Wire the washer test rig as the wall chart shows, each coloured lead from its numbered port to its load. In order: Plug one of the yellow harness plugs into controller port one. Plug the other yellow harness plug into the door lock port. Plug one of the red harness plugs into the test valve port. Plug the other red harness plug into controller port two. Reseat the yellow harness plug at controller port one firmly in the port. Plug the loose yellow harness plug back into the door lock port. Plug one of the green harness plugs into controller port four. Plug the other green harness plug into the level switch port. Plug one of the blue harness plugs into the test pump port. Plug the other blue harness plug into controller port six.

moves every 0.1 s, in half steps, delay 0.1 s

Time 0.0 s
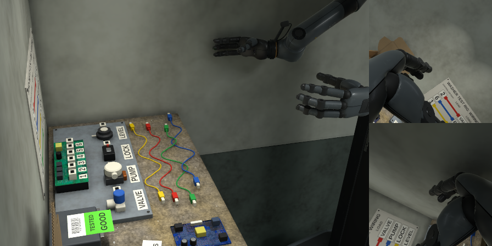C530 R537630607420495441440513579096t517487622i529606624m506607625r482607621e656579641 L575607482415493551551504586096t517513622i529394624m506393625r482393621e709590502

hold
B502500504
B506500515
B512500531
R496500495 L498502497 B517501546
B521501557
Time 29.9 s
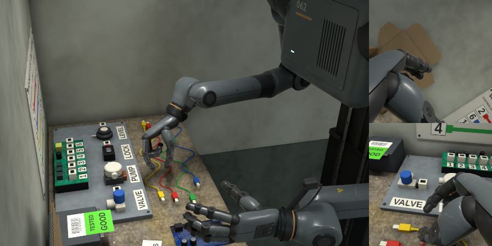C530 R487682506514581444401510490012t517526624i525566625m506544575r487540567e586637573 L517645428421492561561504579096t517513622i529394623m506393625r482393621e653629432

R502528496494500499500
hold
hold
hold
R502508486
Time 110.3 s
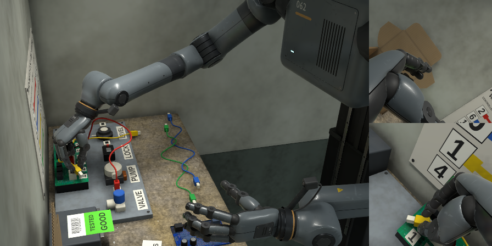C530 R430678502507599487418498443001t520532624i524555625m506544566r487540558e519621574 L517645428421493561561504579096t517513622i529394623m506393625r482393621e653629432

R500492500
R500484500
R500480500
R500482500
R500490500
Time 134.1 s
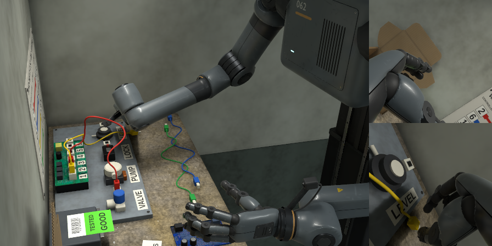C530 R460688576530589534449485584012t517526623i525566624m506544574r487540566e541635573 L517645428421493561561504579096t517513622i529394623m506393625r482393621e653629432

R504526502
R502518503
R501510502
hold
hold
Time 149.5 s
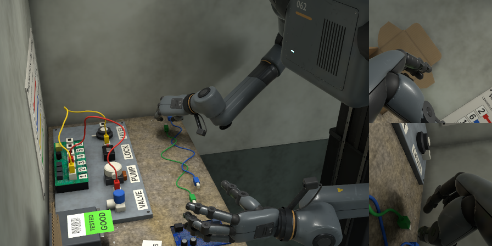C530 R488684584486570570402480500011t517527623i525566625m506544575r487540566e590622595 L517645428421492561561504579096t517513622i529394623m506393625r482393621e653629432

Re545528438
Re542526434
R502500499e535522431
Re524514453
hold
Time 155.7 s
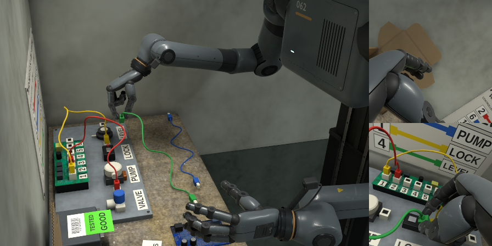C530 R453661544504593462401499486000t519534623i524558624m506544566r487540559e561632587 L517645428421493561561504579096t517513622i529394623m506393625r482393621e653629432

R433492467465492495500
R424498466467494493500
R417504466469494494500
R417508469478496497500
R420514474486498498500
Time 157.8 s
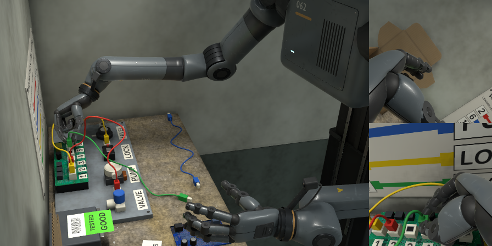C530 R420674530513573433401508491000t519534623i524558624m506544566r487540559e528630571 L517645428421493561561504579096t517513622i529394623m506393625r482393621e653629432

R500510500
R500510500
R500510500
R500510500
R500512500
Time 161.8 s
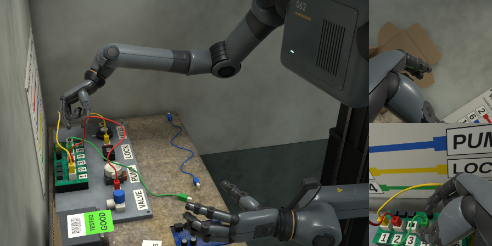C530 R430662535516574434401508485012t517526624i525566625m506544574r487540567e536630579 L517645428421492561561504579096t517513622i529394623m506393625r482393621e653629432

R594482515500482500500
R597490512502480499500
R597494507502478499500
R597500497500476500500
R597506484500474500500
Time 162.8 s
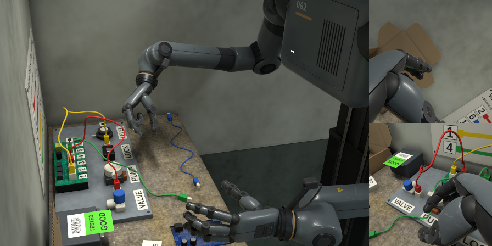C530 R480667525542577452419509443012t517526624i525566625m506544574r487540567e564632589 L517645428421492561561504579096t517513622i529394623m506393625r482393621e653629432

R551542429503472500500
R545542431501476502500e494514477
R540542435501478502500e492514473
R531544439503480500500e486512476
R523546446503482500500
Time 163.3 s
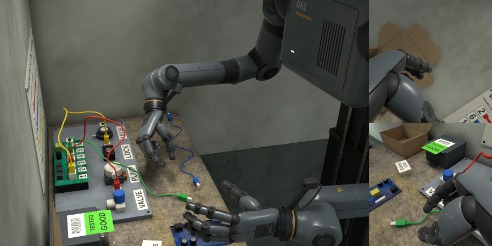C530 R492679508551578465434510425012t517526624i525566625m506544574r487540567e562635583 L517645428421493561561504579096t517513622i529394623m506393625r482393621e653629432

R514542456501486502500
R507534467501492502500
R503520482500496500500
hold
hold
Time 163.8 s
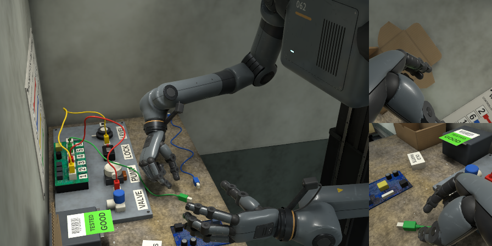C530 R495687500554579469440510421012t517526624i525566625m506544574r487540567e559637579 L517645428421493561561504579096t517513622i529394623m506393625r482393621e653629432

hold
hold
R513510490501500502500
R525520483
R528524480501500502500
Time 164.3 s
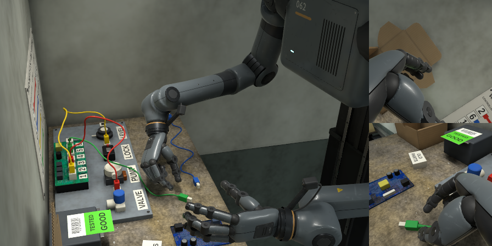C530 R497689499553579469440510421012t517526624i525566625m506544574r487540567e561637579 L517645428421493561561504579096t517513622i529394623m506393625r482393621e653629432

R525528483501498502500
R515528490
R508524497501500502500
R502514499
hold
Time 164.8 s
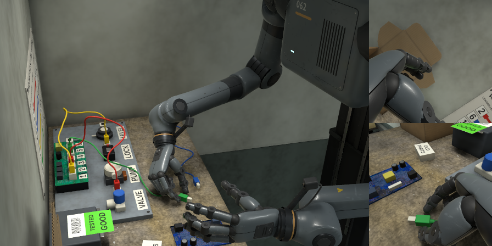C530 R501695496552580471440510420012t517526624i525566625m506544574r487540567e563638577 L517645428421493561561504579096t517513622i529394623m506393625r482393621e653629432

hold
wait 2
Rt500506500i499494500
hold
Rt500506500i499494500
Rt500506500i499494500
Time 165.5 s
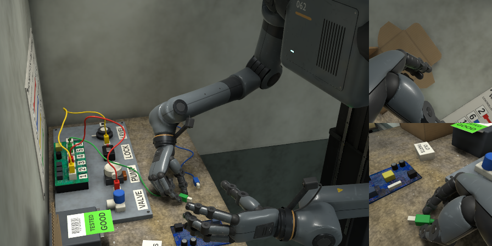C530 R501695496552580471440510420004t517532624i525561625m506544574r487540567e563638577 L517645428421493561561504579096t517513622i529394623m506393625r482393621e653629432

Rt500505500i499494500
Rt500502499i500498499
Rt501512496i499488495m500500499r500500499
Rt503523491i498478489m500500497r500500497
Rt505530486i498471484
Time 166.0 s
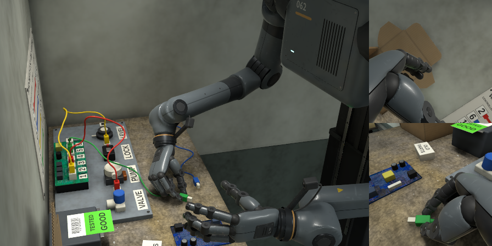C530 R501695496552580471440510420000t516534624i524558625m506544573r487540566e563638577 L517645428421493561561504579096t517513622i529394623m506393625r482393621e653629432

Ri498472485m500500497r500500497
Rm500500497r500500497
Rt508528488i498472485m500500497r500500497
Rm500500497r500500497
hold
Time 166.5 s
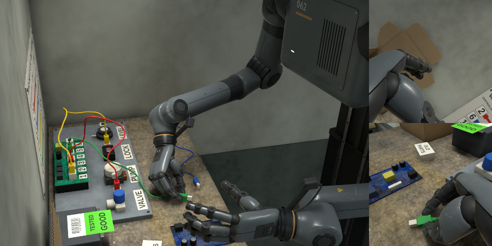C530 R501695496552580471440510420000t513536623i524557624m506544568r487540561e563638577 L517645428421492561561504579096t517513622i529394623m506393625r482393621e653629432

Rm500500497r500500497
Rt515527488
hold
hold
Rt513528488
hold
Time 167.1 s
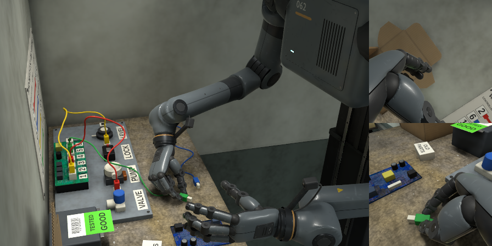C530 R501695496552580471440510420000t521535623i524558625m506544566r487540558e563638577 L517645428421493561561504579096t517513622i529394623m506393625r482393621e653629432

Rt509528488
hold
hold
hold
hold
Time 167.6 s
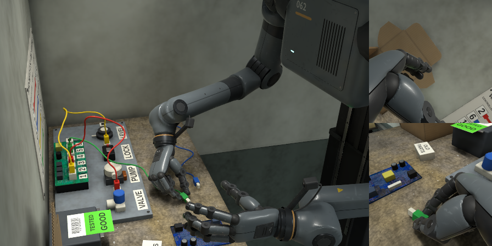C530 R501695496552580471440510420000t530534624i524558625m506544566r487540558e563638577 L517645428421493561561504579096t517513622i529394623m506393625r482393621e653629432

R499476508505500503500
R498454520512500508500
R492444535518500513500
R482440548524500517500
R473446560527500517500
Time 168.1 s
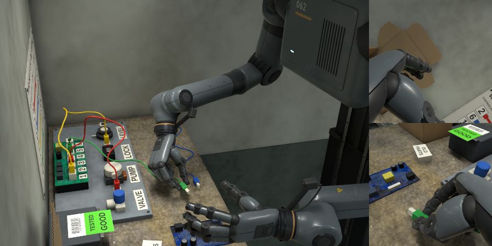C530 R499685502545587479439513422000t531534624i524557625m506544566r487540558e564635583 L517645428421492561561504579096t517513622i529394623m506393625r482393621e653629432

R465454569529498518500e488482530
R459462574529498518500
R455470579529500520500
R455474582529500520500
R455474582531498519500
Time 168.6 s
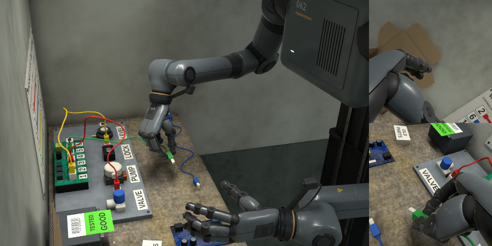C530 R488675523528596504436522427000t531534624i524557625m506544566r487540558e560629593 L517645428421492561561504579096t517513622i529394623m506393625r482393621e653629432

R452474581531498519500
R452476581531500519500
R455478582531500519500
R454478580530498522500
R450478578530498522500
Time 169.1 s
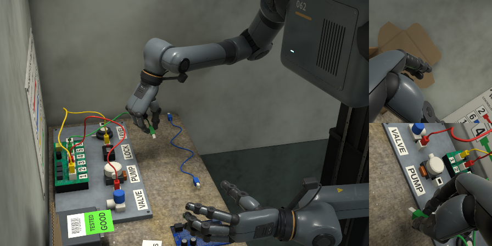C530 R474668547509594532431530433000t531534624i524557625m506544566r487540558e556621601 L517645428421493561561504579096t517513622i529394623m506393625r482393621e653629432

R449480577529500520500
R442484572531500519500
R437490565532500521500
R430494556530500522500
R425502550529498520500
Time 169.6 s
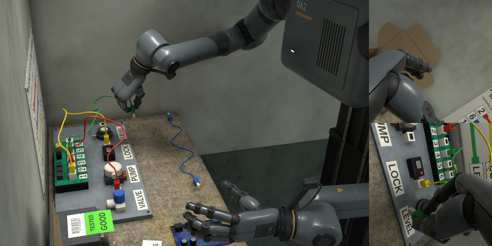C530 R457663567491581558425533442000t531534624i524557625m506544566r487540558e550616603 L517645428421493561561504579096t517513622i529394623m506393625r482393621e653629432

R421510542529498520500
R422520534529500520500
R438536521524498517500
R456550509520498515500
R477554503514498512500
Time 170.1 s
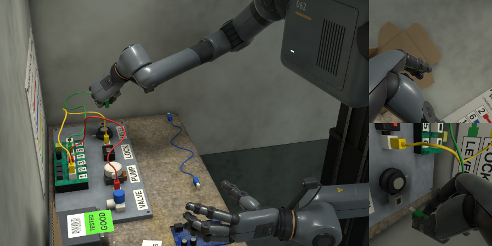C530 R436668577478562576420533450000t531534624i524557625m506544566r487540558e540619597 L517645428421493561561504579096t517513622i529394623m506393625r482393621e653629432

R492548496509498508500
R499528496
R500510497
hold
hold
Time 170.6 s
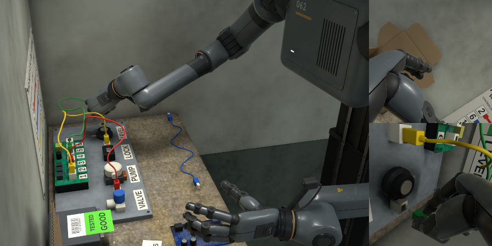C530 R434676577475556579418532452000t531534624i524557625m506544566r487540558e540622594 L517645428421493561561504579096t517513622i529394623m506393625r482393621e653629432

hold
R502504499503496495500
R503508500508492491500
R501510502
R500510500
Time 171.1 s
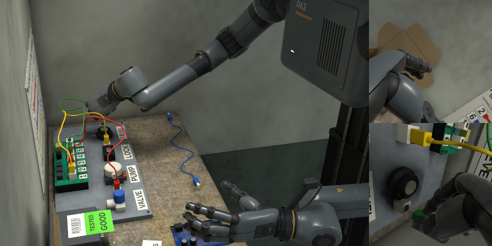C530 R434677577474554580421537450000t531534624i524557625m506544566r487540558e539621594 L517645428421493561561504579096t517513622i529394623m506393625r482393621e653629432

R500510497499500498500
R502510499
R500510500
R500510500
R501510502
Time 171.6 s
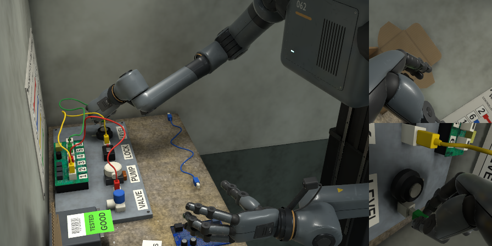C530 R434680577475554580422537450000t531534624i524557624m506544566r487540558e539622593 L517645428421492561561504579096t517513622i529394623m506393625r482393621e653629432

R501510502
hold
hold
hold
hold
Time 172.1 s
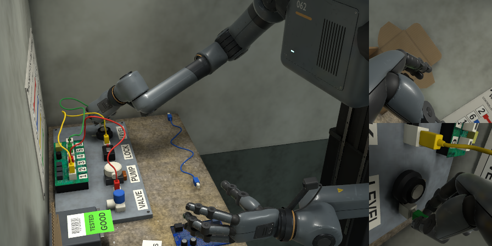C530 R434681577474554580422537450000t531534624i524557624m506544566r487540558e539622593 L517645428421492561561504579096t517513622i529394623m506393625r482393621e653629432

R501510502
R501514504
R502518506
R502522509
R503524510
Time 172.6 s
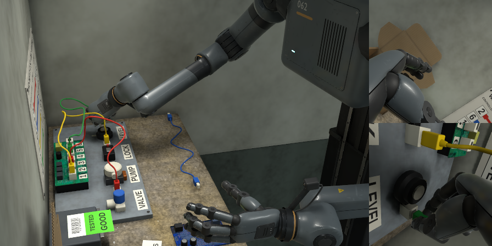C530 R434682577474554580422536450000t532533624i524556624m506544566r487540558e539622592 L517645427421492561561504579096t517513622i529394623m506393625r482393621e653629432

R503526510
R504528512
R503524513
hold
R506520513 L495500504
